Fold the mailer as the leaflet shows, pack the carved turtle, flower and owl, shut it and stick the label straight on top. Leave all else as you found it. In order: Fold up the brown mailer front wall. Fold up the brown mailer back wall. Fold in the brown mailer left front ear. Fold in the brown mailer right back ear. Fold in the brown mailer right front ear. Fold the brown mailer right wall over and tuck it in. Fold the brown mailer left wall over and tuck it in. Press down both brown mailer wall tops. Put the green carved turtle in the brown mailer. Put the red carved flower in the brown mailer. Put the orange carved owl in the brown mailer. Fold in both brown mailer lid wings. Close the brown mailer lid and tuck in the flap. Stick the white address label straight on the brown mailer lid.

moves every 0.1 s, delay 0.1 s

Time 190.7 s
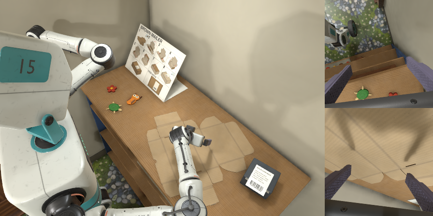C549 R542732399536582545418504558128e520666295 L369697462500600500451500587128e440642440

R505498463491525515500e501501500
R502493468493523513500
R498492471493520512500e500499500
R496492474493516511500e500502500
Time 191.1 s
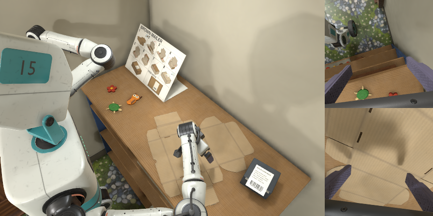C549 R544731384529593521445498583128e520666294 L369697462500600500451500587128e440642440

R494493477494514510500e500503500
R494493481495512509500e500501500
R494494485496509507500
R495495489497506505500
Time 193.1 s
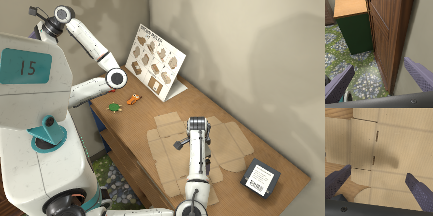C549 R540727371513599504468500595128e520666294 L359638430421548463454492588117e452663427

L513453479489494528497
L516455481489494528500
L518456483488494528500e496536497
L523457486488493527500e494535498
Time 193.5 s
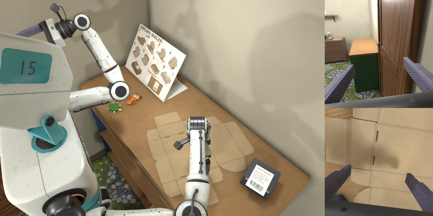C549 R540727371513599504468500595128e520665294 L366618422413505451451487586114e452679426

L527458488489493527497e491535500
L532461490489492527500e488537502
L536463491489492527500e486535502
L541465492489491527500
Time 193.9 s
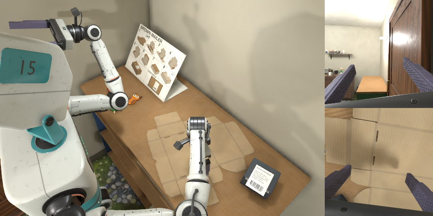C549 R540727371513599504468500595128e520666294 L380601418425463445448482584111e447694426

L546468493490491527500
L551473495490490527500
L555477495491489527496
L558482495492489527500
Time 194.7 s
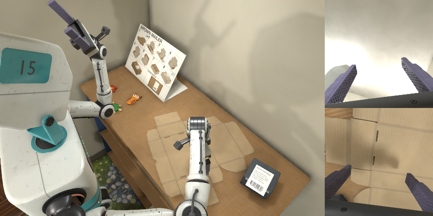C549 R540727371513599504468500595128e520666294 L430585414497414448447458573104e423716437

L565508495498488528500
L563512495500488528500
L559515495501488528496
L552515495502489526500
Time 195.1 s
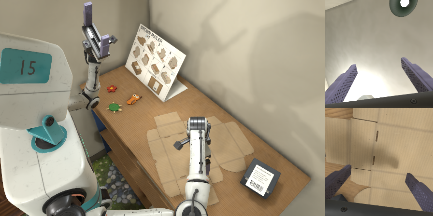C549 R540727371513599504468500595128e520666294 L457590413540421453456439566100e398710455

L544514493503491524500
L535512495502493520497
L522509498502494515500
L514507499502496511500
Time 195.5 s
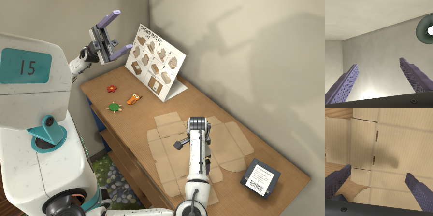C549 R540727371513599504468500595128e520666294 L472595411566438458468426560097e376683469

L512506498501497509500
L512506498501497509500
L512506498502497509500
L512507499502497509497
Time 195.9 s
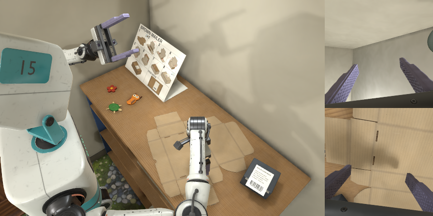C549 R540727371513599504468500595128e520666294 L478597410575448460476422557097e369668470

L512509499501497510500
L512511499501497511500
L512513498501497511500
L512513498501498511500
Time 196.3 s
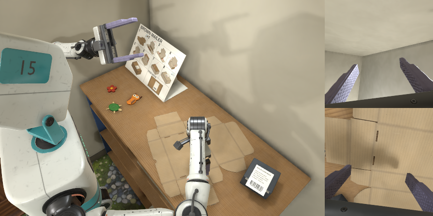C549 R540727371513599504468500595128e520666294 L483602410584460463485418556094e364655468

L512513497501498511500e496477495
L513517497502498512497e497476494
L516528496502498516500e496470491
L518534495502497519500e497464488
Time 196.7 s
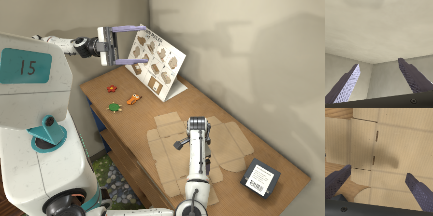C549 R540727371513599504468500595128e520665294 L489610409591477465500416554091e363645465

L520541496502497520500e499460485
L520551496503497523500e502456481
L518559496503498525497e507453477
L514561496503498524500e512462481
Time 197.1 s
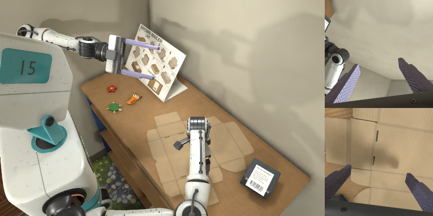C549 R540727371513599504468500595128e520665294 L497631407594509468526418552088e364627458

L510559497503498523500e520483494
L506564496504499524500e528502506
L501570495505500526500e534511512
L496573495506500527497e537514512
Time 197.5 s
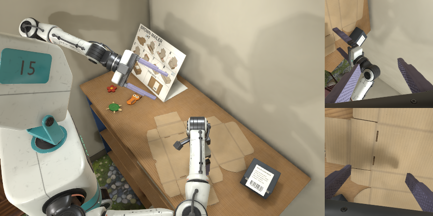C549 R540727371513599504468500595128e520666294 L500659405585544471552430548088e375625459

L490572496506500527500e535507506
L484571498507500527500e532498498
L479569500508501527500e532493493
L473567501509501527497e533493491
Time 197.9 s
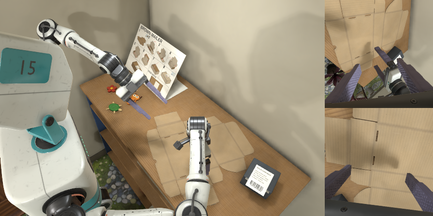C549 R540727371514599504468500595128e520666294 L493690404560576476577452542085e390625459

L468565503510502527500e535494489
L463560506511502527500e535496488
L458555509512503528500
L465540508509502522500
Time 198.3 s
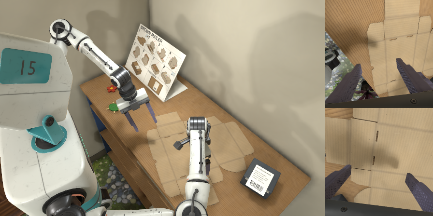C549 R540727371514599504468500595128e520666294 L477716406523597488592482534082e405624455

L483518504504501510500
hold
hold
hold
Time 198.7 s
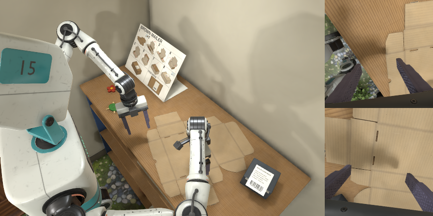C549 R540727371513599504468500595128e520666294 L473721407514599492594490533082e408625454

hold
hold
L501500499
hold
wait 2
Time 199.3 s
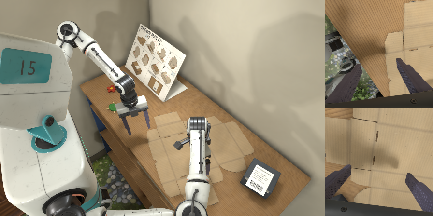C549 R540727371513599504468500595128e520666294 L473721407514599492594490533082e409625454

R500512514500501500476
R499525527500501500467
R499531526
R499529517
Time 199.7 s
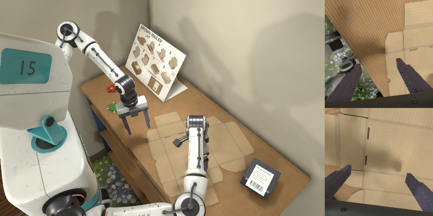C549 R540735379513599504469501595128e519670302 L473721407514599492594490533082e409625454

R500525508
R500522502
R500520500
R500516500
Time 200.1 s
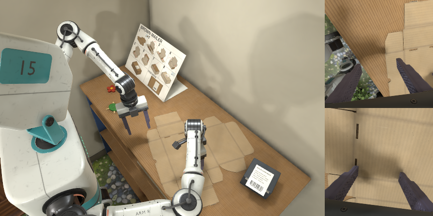C549 R540746381513599504469500595095e518675304 L473721407514599492594490533082e409625454

R500509500
R498509499
R489509496
R478509493 L502502498
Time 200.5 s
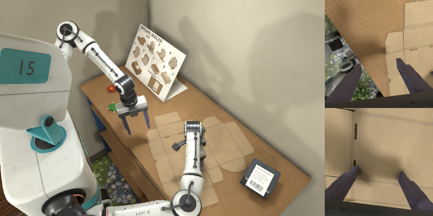C549 R539746381515599505469500595095e518675303 L473721407514599492594490533082e409625454

R469509490 L509510486
R468509489 L516518473
R469509489499500503500 L520523467
R470509490 L520524468500501500500
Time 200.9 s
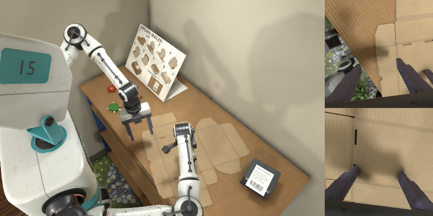C549 R528746378515599505469500595095e519676299 L479728397514599492594490533082e421626448

R479509493 L517524472
L513525478e528509480
R497511498 L508526487
R500513499 L503524495
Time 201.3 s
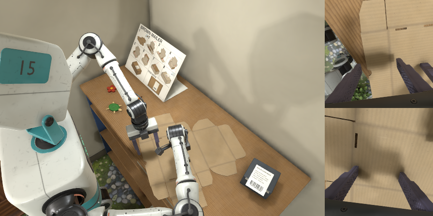C549 R524746376515599505469500595095e519677298 L485739388513599492594490532082e434631440

R501514499 L501515499
L501506501500500500500
hold
hold
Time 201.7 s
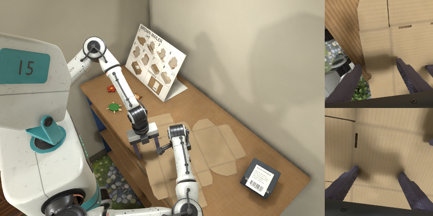C549 R524746376513599504469500595095e519677299 L485742387514599492594489532082e436633439

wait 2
L502500501
L502501502
hold
L502501501
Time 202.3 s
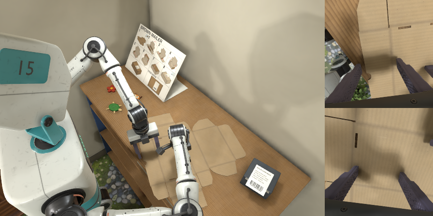C549 R524746376513599504469500595095e519677299 L485742388514599492594489532082e436633440

hold
hold
Le499506505
Le498519514
Re500502499 Le497530521
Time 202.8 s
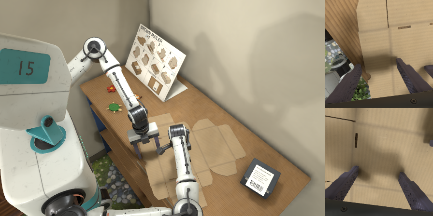C549 R524746376513599504469500595095e519677299 L485742388514599492594489532082e435637442

Le497535521
Le497535517
Le496536515
Le495538514
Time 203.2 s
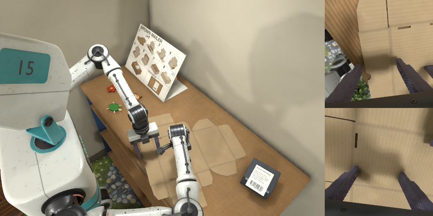C549 R524746376513599504469500595095e519676299 L485742388514599492594490532082e434652450

Le496539510
Le497537506
Le498523503
hold
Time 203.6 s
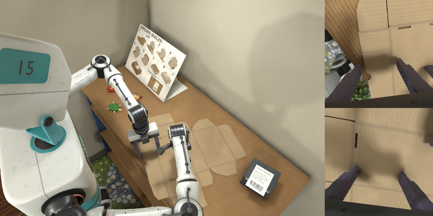C549 R524746376513599504469500595095e519676299 L485742388514599492594490532082e432666453

hold
hold
L501502501
L500508502500501500500
L500513503500502500500
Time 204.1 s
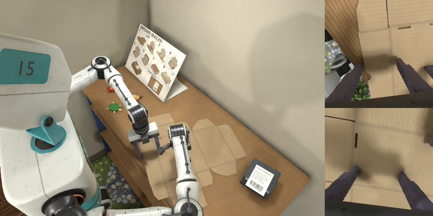C549 R524746376513599504469500595095e519676299 L485743388514599492594489532082e432667454

L504510504
L509503504
L511503505500500500497
L510503503
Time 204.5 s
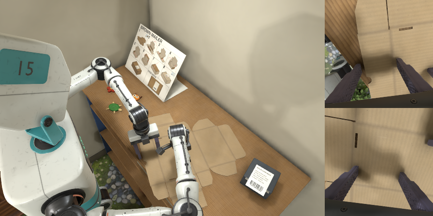C549 R524746376513599504469500595095e519676299 L486745389513599491595491530082e432668453

L507500502
L506496502
L508488503501500496500
L509481503501499495500
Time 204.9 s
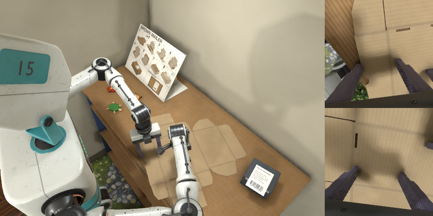C549 R524746376513599504470500595095e519676299 L487744390512599491595491530081e432667453

L511480503502499493500
L510483503502499491500
L508485502502499491500
L509485503502499492500
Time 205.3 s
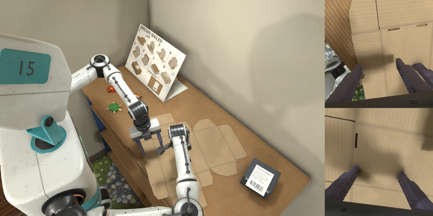C549 R524746377513599504470500595095e519676299 L490736391523597494593480531080e430663455

L511487503503499492500
L509490503502499493500
L497501499499500501500
L485514496497501510500
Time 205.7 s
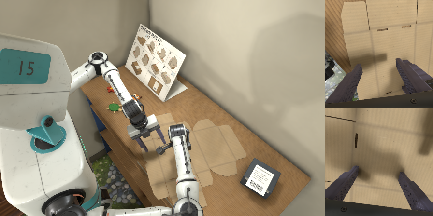C549 R524746377513599504470500595095e519676299 L493731391533594498590469531080e429661455

L481530495496502515500
L484537495496502514500
L491525497498501509500
L498509499
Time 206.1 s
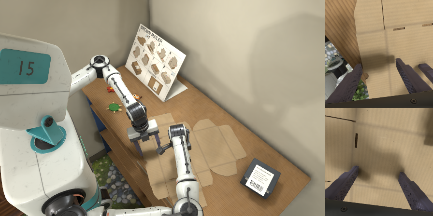C549 R524746377513599504470500595095e519676299 L485743389514599492595489530080e431668454

hold
L501501501
hold
hold
L501506501e500499500
